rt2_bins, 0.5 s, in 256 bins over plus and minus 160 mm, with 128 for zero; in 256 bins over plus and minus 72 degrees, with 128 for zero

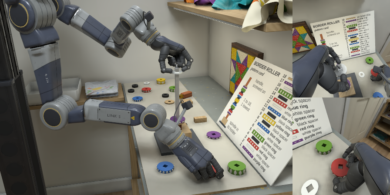R 546 -387 16, 41 24 -88, 50 -87 0, 39, tips 15 10 115, 15 84 116, 6 43 74, -10 40 66, -21 39 60. L 501 -193 269, 6 -48 -88, -99 -12 -1, 19, tips 18 -23 107, 17 -69 108, 7 -44 67, -10 -42 60, -21 -40 54. Base. Camera 290 -1111 544, 10 93 -35, 99 -13 -5

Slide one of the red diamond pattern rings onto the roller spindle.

0 128 128 128 128 128 128 148 128 127 129 128 129 129 128 128 128 128 128 128 128 128 128 128 128 52 128 128 128 214 128 128 128 128 128 128 128 128 128 128 128 128 128 128 128 128 128 128
